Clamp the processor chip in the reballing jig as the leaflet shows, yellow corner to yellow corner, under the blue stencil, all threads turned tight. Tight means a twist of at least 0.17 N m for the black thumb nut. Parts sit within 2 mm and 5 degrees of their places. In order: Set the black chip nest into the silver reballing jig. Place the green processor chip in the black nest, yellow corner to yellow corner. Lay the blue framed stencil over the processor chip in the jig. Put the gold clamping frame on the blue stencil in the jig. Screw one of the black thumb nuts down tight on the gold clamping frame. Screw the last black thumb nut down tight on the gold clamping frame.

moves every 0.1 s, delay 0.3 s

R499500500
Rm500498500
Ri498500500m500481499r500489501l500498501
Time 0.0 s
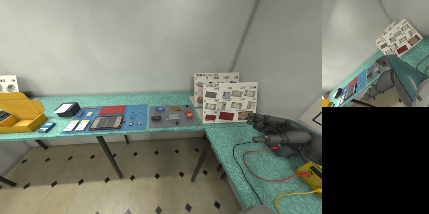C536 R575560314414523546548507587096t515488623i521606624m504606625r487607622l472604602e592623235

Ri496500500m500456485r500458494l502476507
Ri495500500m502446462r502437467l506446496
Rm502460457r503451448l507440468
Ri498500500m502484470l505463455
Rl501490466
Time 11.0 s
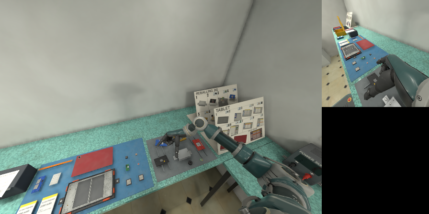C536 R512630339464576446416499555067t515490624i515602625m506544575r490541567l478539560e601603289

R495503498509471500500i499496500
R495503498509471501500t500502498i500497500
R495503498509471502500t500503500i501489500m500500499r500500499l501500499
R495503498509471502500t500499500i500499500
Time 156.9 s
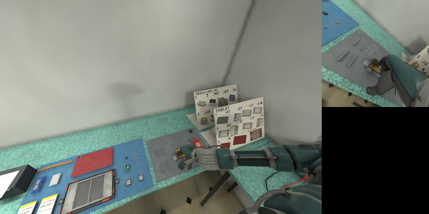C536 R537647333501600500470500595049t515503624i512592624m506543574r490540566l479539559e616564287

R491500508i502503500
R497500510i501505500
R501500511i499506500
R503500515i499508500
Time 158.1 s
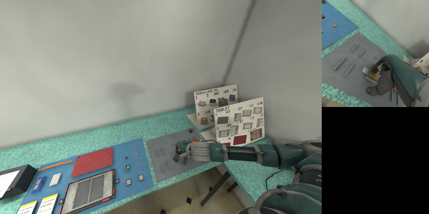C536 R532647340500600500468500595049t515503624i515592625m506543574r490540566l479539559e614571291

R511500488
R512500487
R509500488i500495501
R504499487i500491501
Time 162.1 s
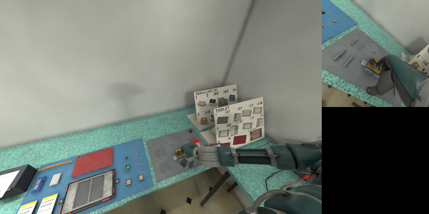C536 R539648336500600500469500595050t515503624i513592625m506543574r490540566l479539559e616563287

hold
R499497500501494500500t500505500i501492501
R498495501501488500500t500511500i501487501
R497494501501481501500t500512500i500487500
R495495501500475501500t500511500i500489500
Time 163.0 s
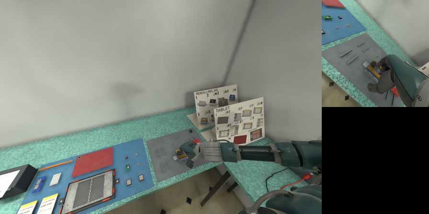C536 R538646337500600500445499583029t515515624i515575626m506543574r490540566l479539559e617558285

R496499502500475500500t500501500i500498500
R495499501500475500500t500507499i500495499m500500499r500500499l500500499
R494499502500471500500t500503500i499500500m501500500r500500501l500500501
R493499503500466501500i500502500m500500501l500500501
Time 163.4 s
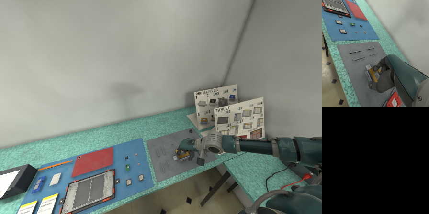C536 R537644339499600501418499557022t515519624i515570625m506543574r490540566l479539559e617558285

R493499504501462502500i500503500m500500501r500500501
R493499504501456501500i500501500e483534521
R493499506501450500500l500500499e474539529
R492499507500446500500e465538536
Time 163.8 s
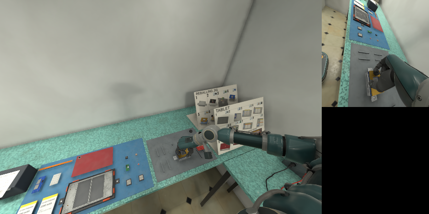C536 R535644341499600500402499519018t515523624i515570625m506543574r490540566l479539560e615566289

R492500507500445500500e459533538
R494500505501445500500e457525536
R497500503501446499500e459517531
R500502501501456498500
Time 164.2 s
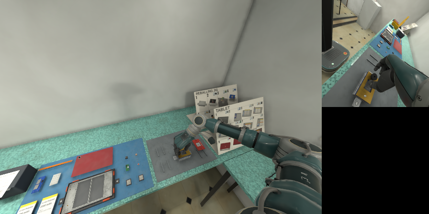C536 R532644343498600499413498451019t515523624i515571625m506543574r490540567l479539560e605581300

R500504500500470498500
R501506499500484499500
R501507499
R500506499501499499500
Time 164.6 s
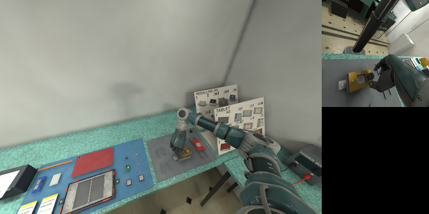C537 R531645345498600499469498405019t515523624i515571625m506543574r490540567l479539559e589589312

R499504498
R499502498
hold
hold
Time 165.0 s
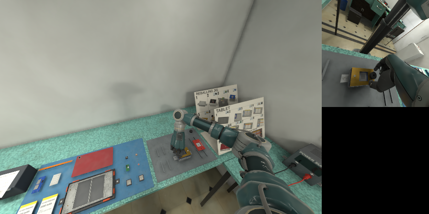C536 R531647345499600498483498401019t515523624i515571625m506543574r490540567l479539559e586590314

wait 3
R499500499
R498501499
R499502498
R499502498
R499499499
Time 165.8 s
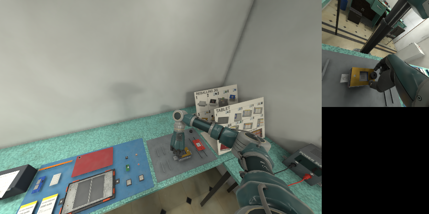C536 R531648345500600499483499401019t515523624i515571625m506543574r490540567l479539559e586591314

hold
hold
R500500498
hold
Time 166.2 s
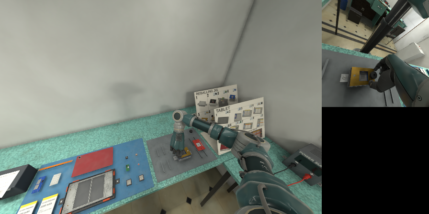C536 R531648345500600499483499401020t515522624i515571625m506543574r490540567l479539559e586591314

hold
R500499499500492500500t500504500i500497500
R500498499500484500500t500505500i500495500e493492509
R499498498500481500500t500505500e492485513
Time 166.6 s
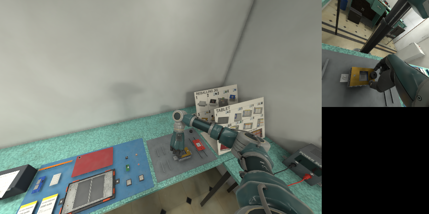C536 R531648345500600499483499401020t515522624i515571625m506543574r490540567l479539559e586591314

R500498499500482500500t500505500i500495500e493484512
R500499499500487500500t500504500i500495500e494488509
R500499499500493500500t500502500i500495500
R500499498500497500500t500507498i501493498r500500499
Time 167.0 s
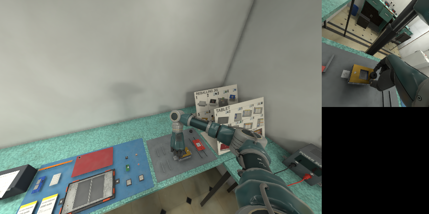C537 R531648345500600499501499400013t515527624i515567625m506543574r490540567l479539559e584588317

Rt501521493i503479492m500500497r500500497l500500498
Rt503534486i506468485l501500497
R500499499500502500500t504536483i507466483m500500497r500500497
R499499499500511500500t504537483i507466483m500500497r500500497l501501497
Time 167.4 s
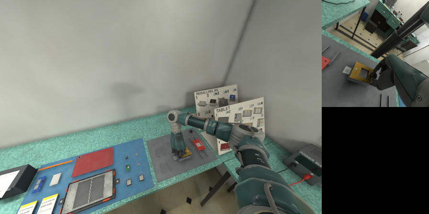C536 R531648345500600499514499401010t515529625i515565626m506543574r490540566l479539559e582585319

R499499498500522499500m500500497r500500497
R499499498500527500500t505536483m500500497r500500497l500500498
R499499498500528500500m500500497r500500497l500500498e516496490
R499499498500528500500
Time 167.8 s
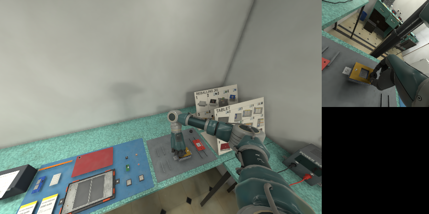C537 R531648345500600498508498400007t515531624i515563625m506543570r490540562l479539556e583585318

R498499498500528500500m500500497r500501497l500501498
R498499498500528500500
R498499498500528500500m500500497
R498500498500528500500m500501498r499501499l500501499
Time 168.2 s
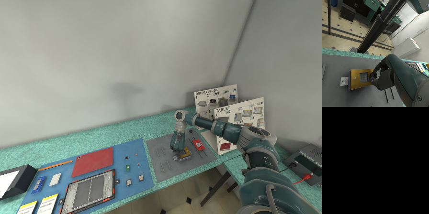C537 R531648345500600498468498405007t514531624i515563625m507544567r490540559l479540553e589584314

R498499498501526500500
R498499498501516501500
R498499498500506501500r500502499
hold
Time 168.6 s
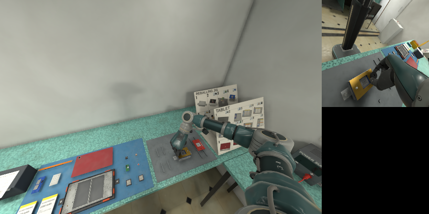C537 R530648345500600498433499426008t515530624i515563625m507544563r490541557l478541552e596582309

hold
R498499498500510500500
R498500498500521500500
R498500498501526500500
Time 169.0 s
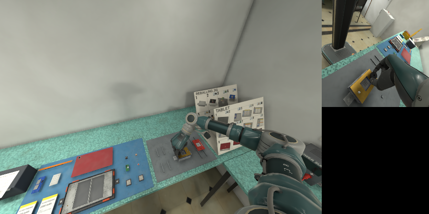C537 R530648345499600499422498437008t514530624i515563625m507545563r490543556l478542551e599581306

R498499498501527500500
R498499499500527500500
R497500499500527500500t508537482
R497500499500526500500
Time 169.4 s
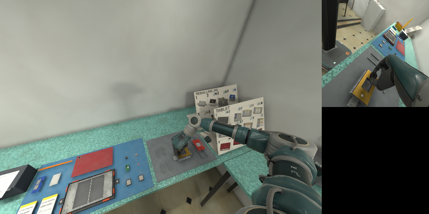C536 R530648345499600499409499458008t514530624i515562625m507545563r490543556l478542551e604578302

R498500499500526500500
R498500499501527500500
R498500499501526500500
R498499499501516500500
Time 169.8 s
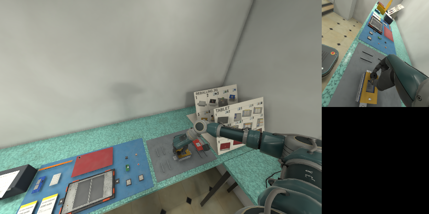C536 R530648345499600499400499496008t513530624i516562625m507545563r490543556l478542551e609573297

Rt511538483i506468484
hold
hold
hold
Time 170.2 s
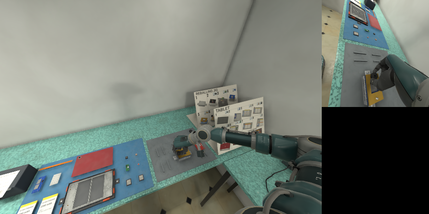C536 R530648345498600500404498529008t514530624i516561625m507545563r490543556l478542551e612569293

R500500501500508499500
R500500501500514499500
R500499501501510500500
R500500501501504500500
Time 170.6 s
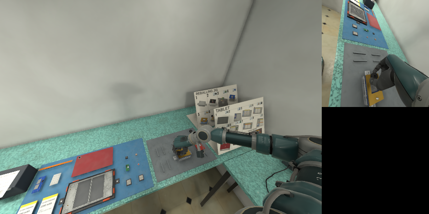C536 R530648345498600500405499530007t516530624i516561625m507545563r490543556l478542551e612569293

hold
hold
R499500499500500500500
hold
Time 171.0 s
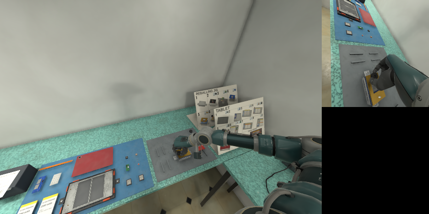C536 R530648345498600500409498542007t516530624i516561625m507545563r490543556l478542551e613568292

hold
hold
R499499499500500500500
hold
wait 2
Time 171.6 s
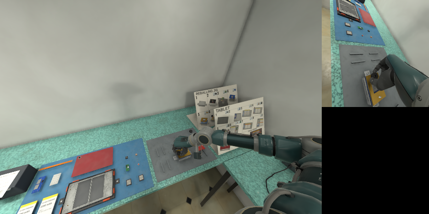C536 R530648345498600500409498542007t515531624i516561625m507545563r490543556l478542551e613568292

Rt507536483i505470485
Rt503518494i502485494
Rt500499500i499500500
Ri500501500
Rt500499500i500501500
R499500498t500499500i500502500
Rt501498500i500503500
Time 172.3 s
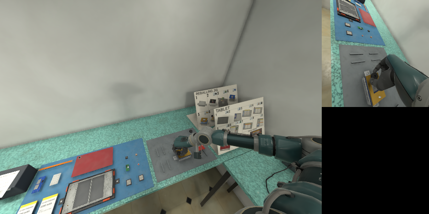C536 R530648345498600499409498542010t515529624i516563625m507545563r490543556l478542551e613568292

Rt501493499i500508500m500499505r500499502l501498502
Rt500495500i499506500m500498507r500498506l501498505
Rm500499507r500499504l500499504
Rt499500500m500500506r500499502l500499503
R500499500t500501500r500498504l500500502
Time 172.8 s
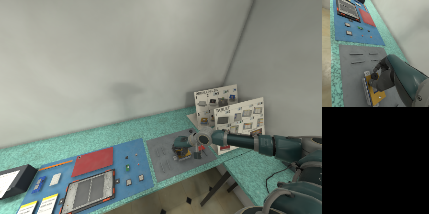C536 R530648345498600499409498542015t515525624i516567625m507544564r490543556l478541551e613568292

R500499501501500499500
R499498501502496499500m499501501l500500502
R498498499501491500500r500500502
R500499499500482500500m500500501r500501501l500500502
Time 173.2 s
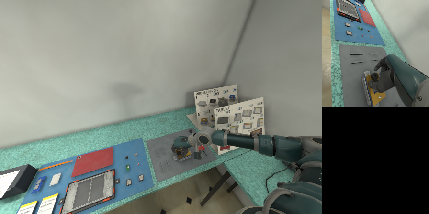C536 R530648345498600499409498542020t515522624i515571625m507543573r490540562l478539556e613568292

R500500499500471500500r500501501l501500502
R499499499500463500500
R499499499500456501500
R500499499501450501500
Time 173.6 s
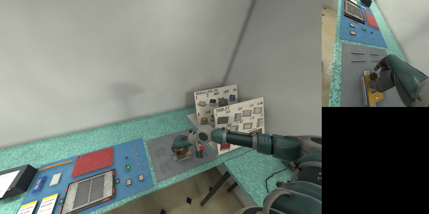C536 R530648345499600500404499529019t515523624i515571625m506544574r490539565l478539558e613569293

R500499499501447500500
R500499499500446500500e467521530
R500500499500446500500
R501500500501447499500
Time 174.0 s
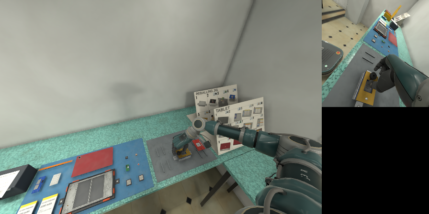C536 R530648345498600500405498468019t515523624i515571625m506543574r490540566l479539560e606578300

R501500499501457499500
R501500500500470499500
R501501499500483498500
hold
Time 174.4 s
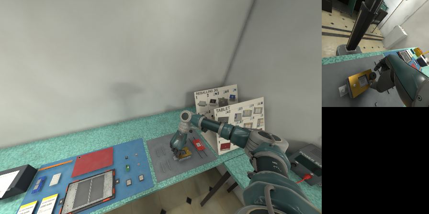C537 R530648344498600499456498410019t515523624i515571625m506543574r490540566l479539560e592585312

hold
hold
Rt500501500
Rt500505500i500496500
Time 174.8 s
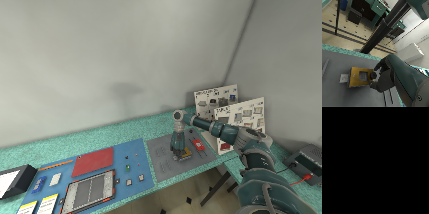C537 R531648345499600498483498401019t515523624i515571625m506543574r490540566l479539560e587587315

R500500499
Rt500504500i500496500
Rt500504500i500496500
Rt500504500i500496500
Rt500499500i500496500
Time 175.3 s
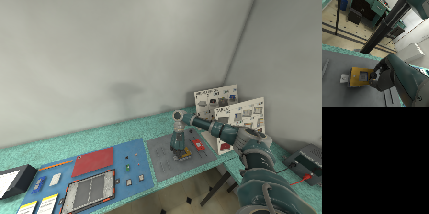C536 R531648345500600498483498401013t515527624i515568625m507543574r490540566l479539560e587587315

Rt501506499i501494499
Rt502520493i503481493m500500497r500500498l500500498
R499499499500501500500t504533486i506470486r500500497e501496501
R499499499500509500500t504536483i506467483m500500497r500500497l501500497
R499499499501517500500t504536484m500500497r500500497
R498499498501521500500i507467484m500500497r500500497l501501498
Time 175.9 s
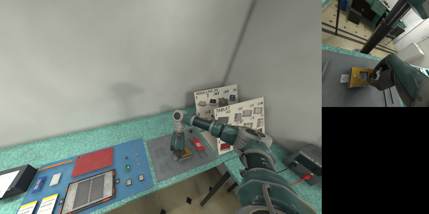C536 R531648345500600498483498401009t515529624i515564625m507543573r490540565l479539559e587587315

R498499498500520500500t503532486i505469486m500500497r500500497l500500498
R498499499500513501500t504527489i504475490m500500497r500500497l500500498
Rt507531487i505472488m500500497l500500498
Rt508534485i506469485m500500497r500501497l500501498
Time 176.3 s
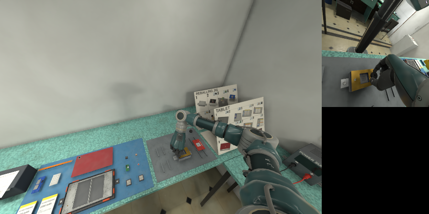C536 R531648345500600499464499407007t514531624i516562625m507543569r490540562l479540556e590585313

R496499500500500500500t509536484i507468484m500500497l500501498
Rm500501498l500501498
Rt509536483i506468484m500501498r499501499
Rm500501499l500501499
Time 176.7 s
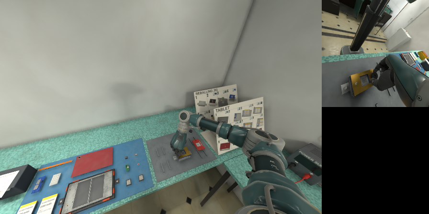C536 R531648345499600499454499411007t512531624i515562625m507544566r490540558l479540553e592585312

R496499500501505501500
R496499500501509501500r500502499
R496499500500507500500
R496499500500503500500
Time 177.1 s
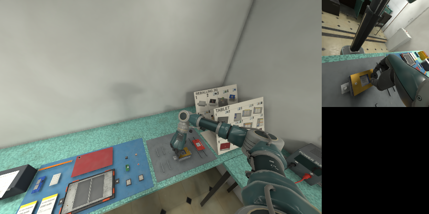C536 R531648345500600498454499411008t513531624i516562625m507545563r490541557l478541551e592585312

hold
hold
R496499500500514501500
R496499500500525500500
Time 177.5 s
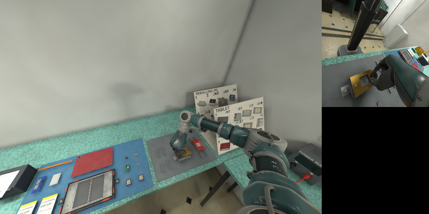C536 R530648345500600498446499416008t515531624i516562625m507545563r490543556l478542551e593585311

R496499500501520500500
R496499501
hold
R496499501500501501500
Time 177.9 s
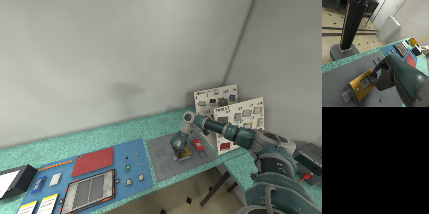C536 R530648345500600498430499429008t514531624i516562625m507545563r490543556l478542551e596584309

hold
hold
R496499501501509501500
R496499501501516501500
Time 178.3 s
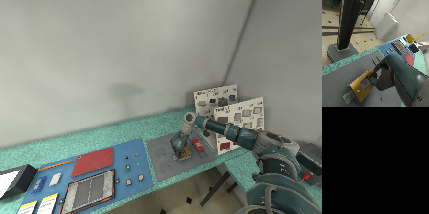C536 R530648345500600498428499431008t514531624i516562625m507545563r490543556l478542551e597583308

R496499501501512501500t509536483
hold
hold
hold
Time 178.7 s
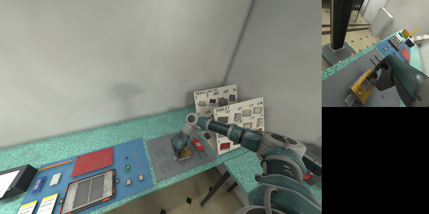C536 R530648345499600499419499441008t513531624i516562625m507545563r490543556l478542551e600582306

hold
Rt504520494i502483494
R497498501t499500500i500500501
Rt500499500i500501500
R497498501500501500500t500499500i500502500
R499497500t499500499
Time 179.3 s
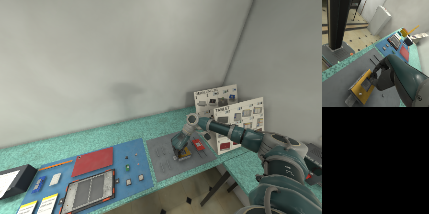C536 R530648345499600499418498442008t515530624i516562625m507545563r490543556l478542551e600582305

R500496499t499499499i500502500
R500493498t499493499i500508500m500499504r500498504l501498502
R500491498501501500500i499508500m500498507r500499504l501497503
R500492499501506500500t500495500i499505500m500498507r500498507l500498505
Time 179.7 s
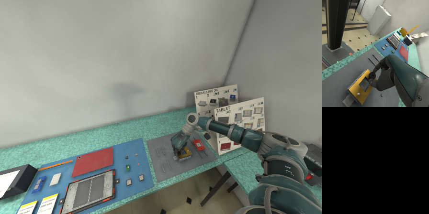C537 R530647345499600499418498443013t516526625i516564625m507545563r490543556l478542551e601582305

R501494500500513500500t500499500i499502500m499500506
R502495503500522499500m499501504r500500503l501500503
R503496505500528499500m500501503r500500502l501500502e515485486
R505496507500531500500r500500502e515481486
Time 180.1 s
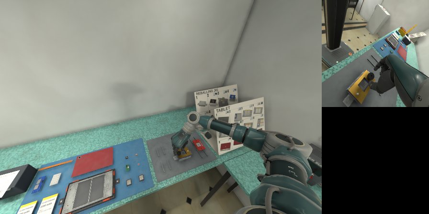C536 R530644345499600500416499446022t515520624i515572625m507543569r490541560l479539554e602580304

R507496509500532500500l500500502
R508497512500532500500m500500501r500500501
R508498513500531500500
R509498515500531499500
